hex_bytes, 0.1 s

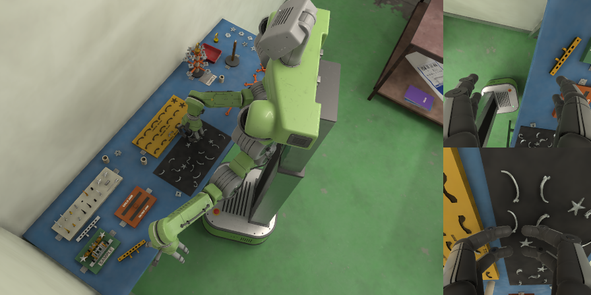R -28 1487 840, -11 98 -16, 84 0 -54, 14, tips 18 -15 131, 18 15 131, -18 15 131, -18 -15 131. L -90 1377 284, 0 100 0, -93 0 38, 126, tips 18 74 147, 18 -74 147, -18 -74 147, -18 74 147. Base. Camera 1505, 8 88 47, 100 -9 0

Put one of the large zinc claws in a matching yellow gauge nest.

8087FB82E800800800E36800800800800800800800800800800800800800800800800800800000800800800800800800800800800800800800800800800
